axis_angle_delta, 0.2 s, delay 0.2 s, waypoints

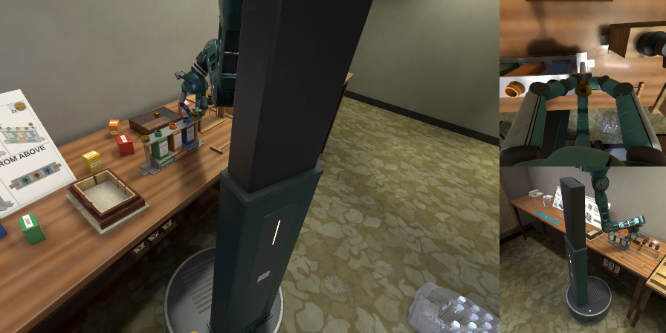R 411 -51 141, 2 0 -100, -18 -98 0, 22, tips 0 -19 152, 17 10 153, -17 10 152. Base. Camera -463 367 634, 61 -51 -61, -57 -82 12

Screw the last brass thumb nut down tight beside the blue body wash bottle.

position: 0.0 0.0 0.0; rotation: 0.01 -0.02 -1.00 28.8; gripper: 0.7; thumb: 0.0 0.8 -0.4; index: -1.0 -0.7 -0.6; middle: 0.9 -0.6 -0.4
base: 0.0 0.0 0.0
